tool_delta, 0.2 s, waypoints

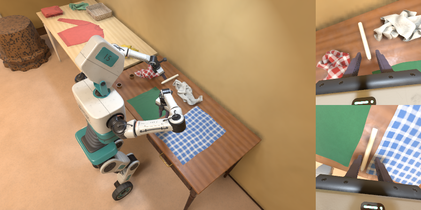R 84 1248 923, 0 100 -1, 78 0 -63, 45. L 92 1233 1358, 37 88 30, 49 9 -87, 50. Base. Camera 2118, 3 77 64, 100 -3 0

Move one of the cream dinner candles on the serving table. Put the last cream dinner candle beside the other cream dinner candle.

R505496506500501517500 L504491517501503483500 B500500500
